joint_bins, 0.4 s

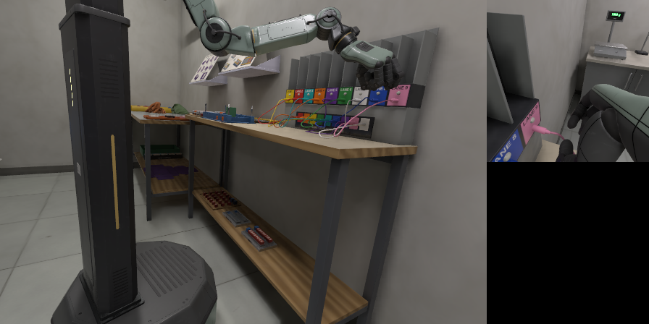R joints 52 23 82 -18 -62 68, 504 -577 1011, 48 -15 -86, -29 -96 0, 11, tips 22 35 129, 23 78 131, 8 53 85, -13 50 75. Torso joints 792. Base. Camera -312 -827 934, 69 69 -23, 72 -69 7

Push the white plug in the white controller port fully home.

118 92 180 128 109 127 23 128 128 128 128 128 128 128 128 130 128 127 129 128 128 128 128
